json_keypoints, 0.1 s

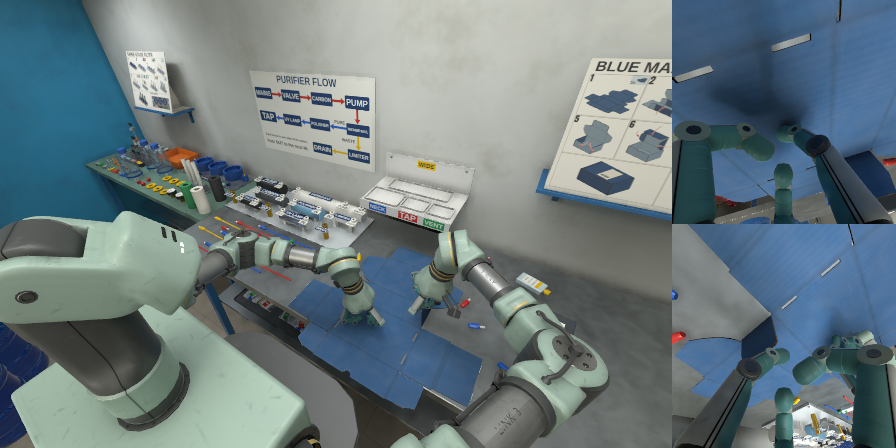R 561 -93 98, 0 25 -97, -36 90 23, 10, tips 0 -1 147, 17 9 108, -17 10 108. L 493 28 16, 12 -25 -96, 96 27 5, 10, tips 0 -2 145, 16 -10 108, -16 -10 108. Base. Camera 22 -254 784, 63 50 -59, 57 -82 -8
{"right": {"points": [560.8, -123.2, 214.4, 566.7, -106.6, 94.8, 555.9, -79.5, 101.8], "thumb": [0.0, -0.9, 146.8], "index": [16.6, 9.2, 108.4], "middle": [-16.6, 9.7, 108.2]}, "left": {"points": [479.1, 58.1, 131.6, 507.8, 32.0, 17.0, 478.7, 23.8, 15.6], "thumb": [0.0, -1.5, 144.7], "index": [16.5, -9.7, 108.0], "middle": [-16.0, -9.8, 108.0]}, "base": [0.0, 0.0, 0.000]}

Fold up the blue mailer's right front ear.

{"right": {"points": [509.1, -172.6, 210.8, 513.9, -165.3, 90.2, 503.3, -138.1, 95.1], "thumb": [0.0, 0.2, 146.9], "index": [16.3, 9.4, 108.5], "middle": [-16.9, 9.6, 108.3]}, "left": {"points": [478.4, 57.0, 112.2, 514.5, 34.5, -2.5, 468.5, 21.6, -4.5], "thumb": [0.0, 28.2, 156.4], "index": [16.1, -9.1, 107.8], "middle": [-16.1, -9.9, 107.9]}, "base": [-0.1, -0.1, 0.000]}
